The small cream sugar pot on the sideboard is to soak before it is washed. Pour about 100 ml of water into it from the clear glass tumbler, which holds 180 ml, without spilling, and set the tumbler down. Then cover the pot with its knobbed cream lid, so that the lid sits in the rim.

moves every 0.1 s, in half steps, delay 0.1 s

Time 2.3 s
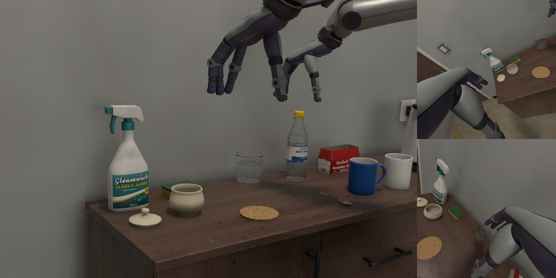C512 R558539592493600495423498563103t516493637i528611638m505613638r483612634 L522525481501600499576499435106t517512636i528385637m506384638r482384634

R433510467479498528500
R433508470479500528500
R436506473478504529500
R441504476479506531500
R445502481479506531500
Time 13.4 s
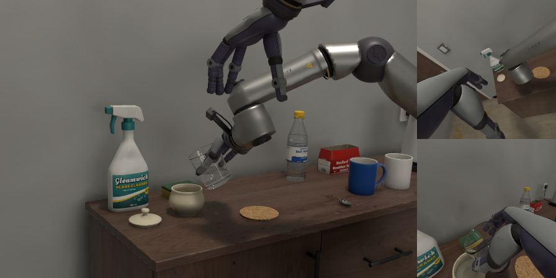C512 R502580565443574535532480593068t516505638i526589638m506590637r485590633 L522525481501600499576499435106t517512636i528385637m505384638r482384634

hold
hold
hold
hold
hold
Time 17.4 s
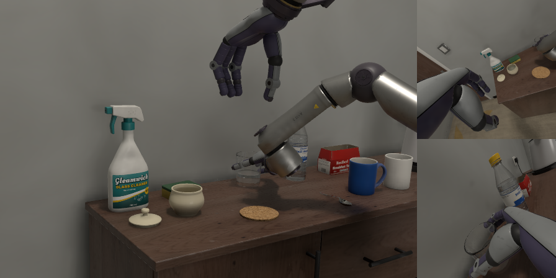C512 R532598632431539561566501575096t517492637i527605638m505605638r484603634 L522525481501600499576499435054t517483637i526413638m506414638r485413634

Rt499502501 Lt500498500i500504500m500502500
Rt499506502 Lt500497500
Rt499506501 Lt500494499i500504499m500502499
Rt500505500 Lt500499500i500501500m500500499
Rt500505500 Lm500499500
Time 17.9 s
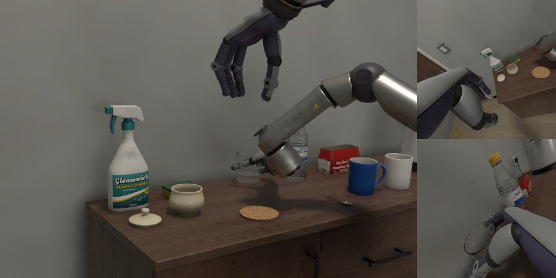C512 R532598631431539561566501575098t516492637i528606638m506607638r483607634 L522525481501600499576499435043t517478637i525420638m505419638r485417634

Lt500501500i500499500m500499500
Lm500500501
R502498499 L498500501
R509492492 L491502511500496500500
R520484483 L477506525498492501500
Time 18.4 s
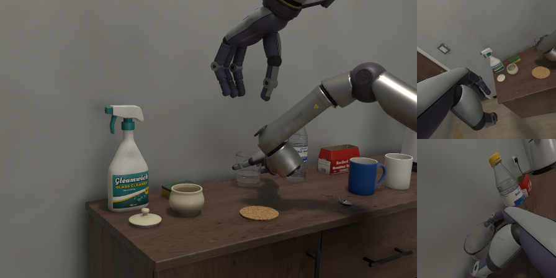C512 R532598631431539561566501575094t516496637i528606638m506607638r483607634 L522525481501600499576499435044t517479637i525419638m505418638r485417634

R537470469 L456512544497484503500
R549458456 L441518560498478504500
R552442454 L431526571500476506500
R549434459 L430532575500476506500
R549430465 L432538575499476508500
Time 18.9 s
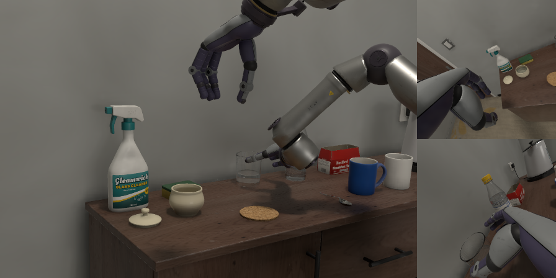C512 R542588622431539561566501575094t516496637i528606638m506607638r483607634 L510529494499600498585500448044t517479637i525419638m505418638r485417634

R548434470 L433542572501476510500
R540450477 L433548572502476509500
R528472487 L435554572502478509500
R515490496 L440560569503480510500
L443564566505480512500
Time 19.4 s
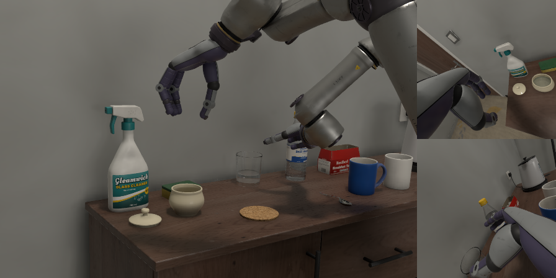C512 R554574615431539561566501575094t516496637i528606638m506607638r483607634 L491543515493600497595506469044t517479637i525419638m505418638r485417634

R500500500 L446570563505482512500
L448574562503482510500
L449580558503484510500
L455584556505486512500
L460588549506486510500
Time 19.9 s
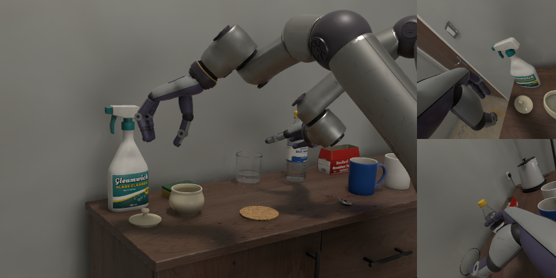C512 R554574615431539561566501575094t516496637i528606638m505607638r483607634 L478561530485599497598514484044t517479637i525419638m506418638r485417634

L466590547506488510500
L469592541506490510500
L476586533505490509500
L484568524
L492542515503496503500
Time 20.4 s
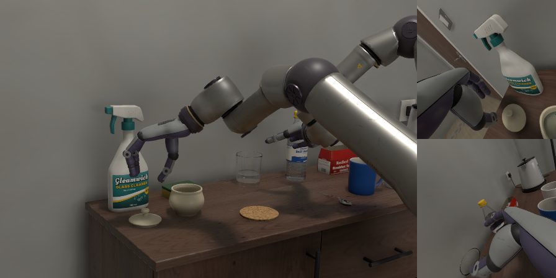C512 R554574615431539561566501575094t516496637i528606638m505607638r483607634 L469585542477597500597523496044t517479637i525419638m505418638r485417634

L495522507
hold
hold
L500510500t500498500i500502500m500503499r500503500
L498524501t500496500i500504500m500506499r500505500
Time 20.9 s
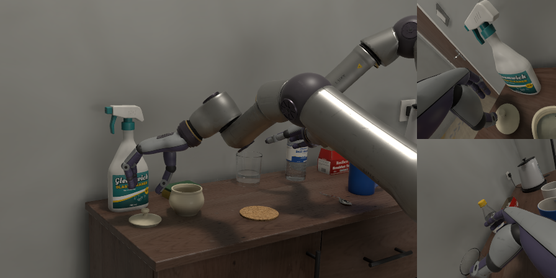C512 R554574615431539561566501575094t516496637i528606638m505607638r483607634 L468591544476597500597524498044t517479637i525419638m506418638r485417634

L497538503t500496500i500504500m500505500r500505500
L498546504t500496500i500504500r500504500
L497546503t500498500i500501500m500499500
L497542503t500489498i500506499m500503499r500505500
L497532500t500497500i500504500m500505500r500505500
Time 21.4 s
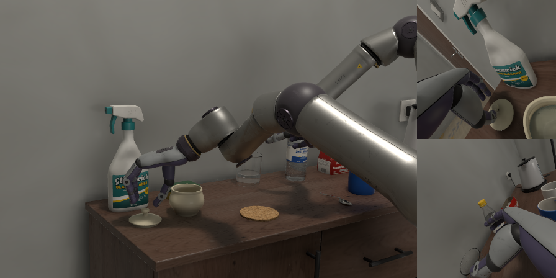C512 R554574615431539561566501575094t516496637i528606638m505607638r483607634 L467600544476597500597524498034t517474637i525424638m505424638r486423634

L497522500t500497500m500504500r500505500
L499510498t500500501i500502501m500504501r500505500
L500502500i500503500m500504500
Lt500497500i500504500m500504500
Lt500496500i500504500m500503500
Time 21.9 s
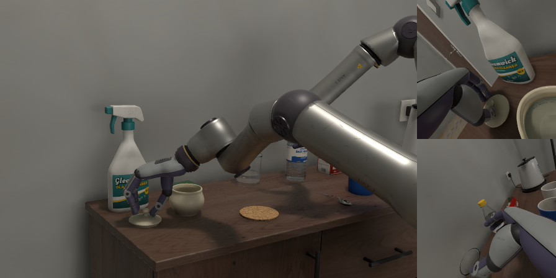C512 R554574615431539561566501575094t516496637i528606638m506607638r483607634 L467605544476597500597524498024t517469637i524429638m505429638r487431634

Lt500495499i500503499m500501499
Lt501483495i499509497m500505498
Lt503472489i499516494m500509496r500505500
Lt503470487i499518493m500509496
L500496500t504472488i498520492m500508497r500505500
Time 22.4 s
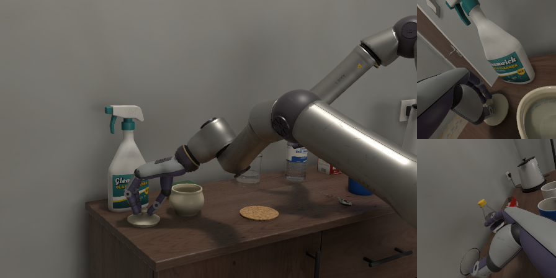C512 R554574615431539561566501575094t516496637i528606638m506607638r483607634 L467605544476597500597524498012t516462635i524432637m505435636r487432634

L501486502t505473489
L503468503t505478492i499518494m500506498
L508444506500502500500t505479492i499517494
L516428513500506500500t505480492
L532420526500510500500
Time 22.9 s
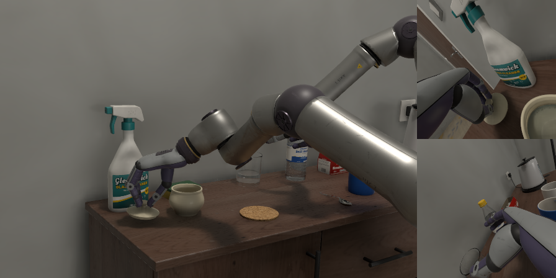C512 R554574615431539561566501575094t516496637i528606638m505607638r483607634 L468597545476597501597524497010t516461635i524432638m506436636r487437634

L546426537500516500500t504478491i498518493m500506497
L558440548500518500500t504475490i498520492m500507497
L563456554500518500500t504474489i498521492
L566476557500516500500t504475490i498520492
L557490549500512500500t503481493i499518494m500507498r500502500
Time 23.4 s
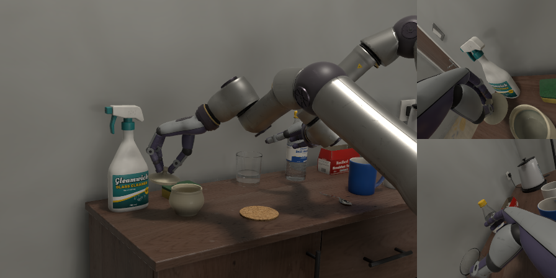C512 R554574615431539561566501575094t516496637i528606638m505607638r483607634 L481581556476597504596524484010t517460635i524432638m505436636r487437634

L542500535500508500500t503484494i499516494m500506498
L525504521500504500500t503484495i499516495
L511504509t503484495i499515495m500505498
hold
Lt503481493
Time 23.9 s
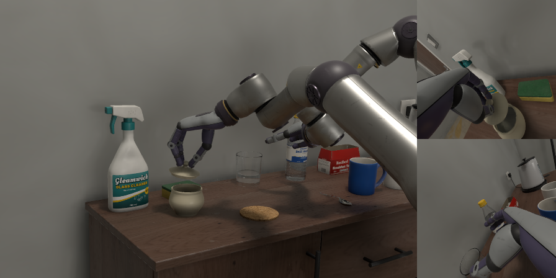C512 R554574615431539561566501575094t516496637i528606638m506607638r483607634 L490581564476597505594524477011t517462636i524433638m505437637r487439634

Lt503480493i499515495
L502502499502500496500t503479492i499517494m500506497r500502500
L503510497503500485500t503479493
L503516497504500473500t503480493i499516494
L496518498504500468500
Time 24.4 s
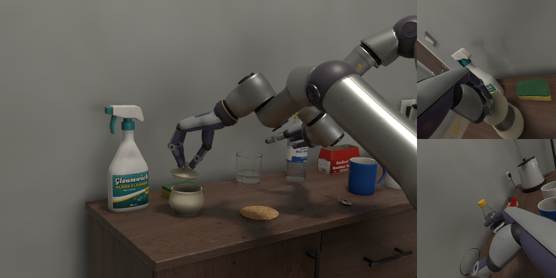C512 R554574615431539561566501575094t516496637i528606638m505607638r483607634 L491582564484598507596517478010t517462636i524433638m506437637r487440634

L489518499504500468500t503482494m500505498
L486520499506500469500i499515495
L492518499505502472500t502483494
L493516498i499514495
L496514498500500500500t502484495m500504498
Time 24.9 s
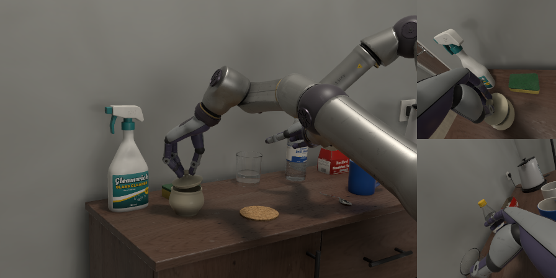C512 R554574615431539561566501575094t516496637i528606638m506607638r483607634 L490587564510599511597493478010t517462636i524433638m506438637r487441634

L499508498497500513500
L504508502494500521500t502485495i499513495
L511508504492500528500
L512510505492500525500
L508504504496500514500
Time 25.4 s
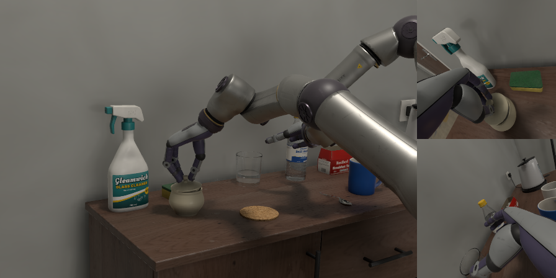C512 R554574615431539561566501575094t516496637i528606638m506607638r483607634 L490590563498600507597504477011t517463636i524434638m506438637r487441634

hold
Lt502483494
L500500500
Lt501489497i499509497m500503499
Lt500498500i500502500m500501500
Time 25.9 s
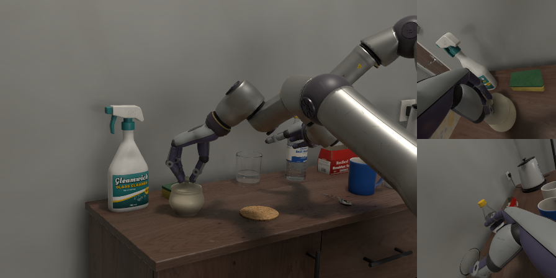C512 R554574615431539561566501575094t516496637i528606638m505607638r483607634 L491591564492600505597509477011t517462636i524434638m505438637r487441634

Lt500501500i500499500m500499500r500499500
Lt500501500i500499500m500498500r500498500
Lt500502500i500498500m500498500r500497500
Lt500502500i500498500m500497500r500497500
Lt500507500i501494500m500491500r499491500
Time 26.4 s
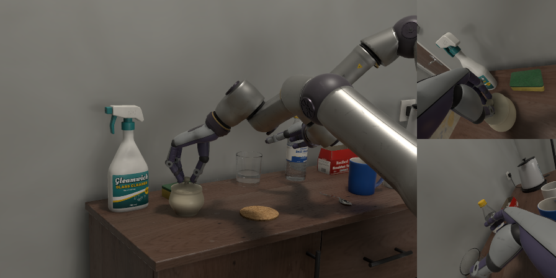C512 R554574615431539561566501575094t516496637i528606638m505607638r483607634 L491591564492600505597509477016t517465637i524431638m506435637r487439634

Lt500508500i501492499m500488500r499485500
Lt500507500i501494500
Li500497500
Lm500499501r500497500
hold
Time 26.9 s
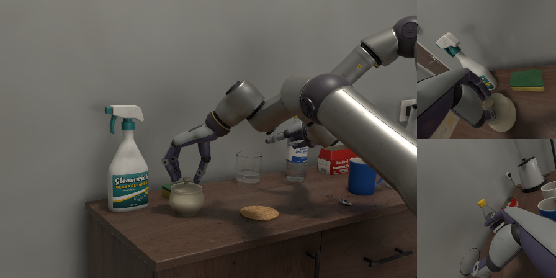C512 R554574615431539561566501575094t516496637i528606638m506607638r483607634 L491590564492600505597509477034t517473637i525423638m505423637r486424634

L502498499t500503500i500497500m500497501r500497500
L503488495t500509500i501492500m500492500r499491500
L503474487t500513500i501488500m500487500r499487500
L504458473
L505446459
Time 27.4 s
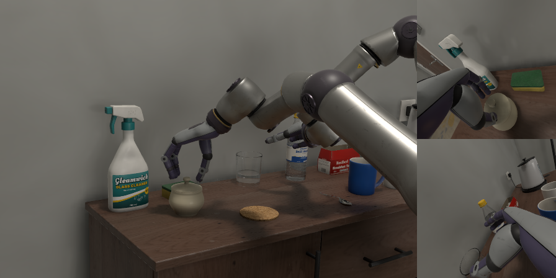C512 R554574615431539561566501575094t516496637i528606638m506607638r483607634 L491587562492600505597509477053t516483637i526414638m506414638r485413634

L504440449
L503444445500500500500
L502448443
L499454449
L499468462
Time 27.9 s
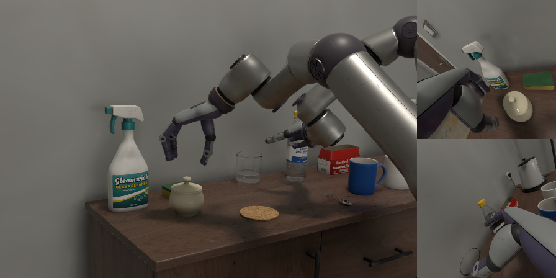C512 R554574615431539561566501575094t516496637i528606638m505607638r483607634 L492573550491599506597510477060t516487637i526411638m505410638r485410634

L501482476
L499492490
hold
hold
hold
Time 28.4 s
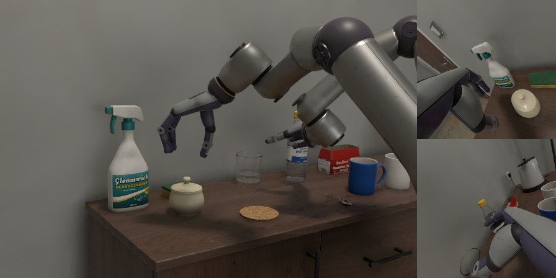C512 R554574615431539561566501575094t516496637i528606638m506607638r483607634 L492568544491599506597510477060t516487637i526411638m506410638r485410634

hold
hold
hold
hold
hold
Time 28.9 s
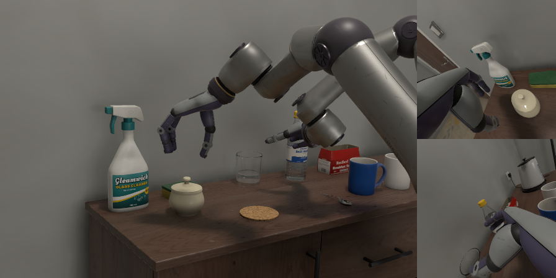C512 R554574615431539561566501575094t516496637i528606638m506607638r483607634 L492568544491599505597510477060t516487637i526411638m506410638r485410634

hold
hold
hold
hold
hold
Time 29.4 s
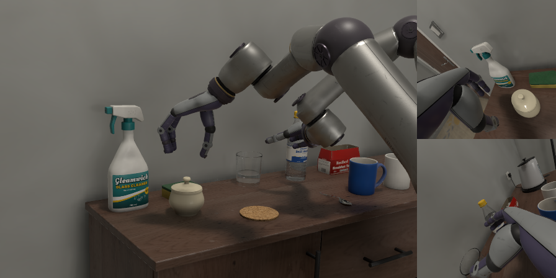C512 R554574615431539561566501575094t516496637i528606638m506607638r483607634 L492568544491599505597510477060t516487637i526411638m505410638r485410634

hold
hold
hold
hold
hold
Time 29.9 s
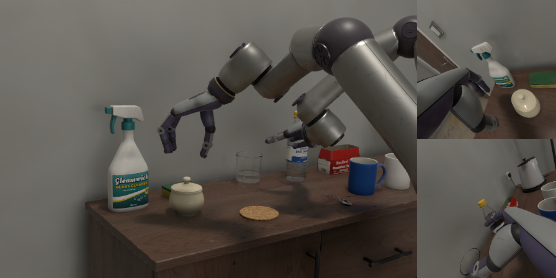C512 R554574615431539561566501575094t516496637i528606638m505607638r483607634 L492568544491599505597510477060t516487637i526411638m506410638r485410634

done
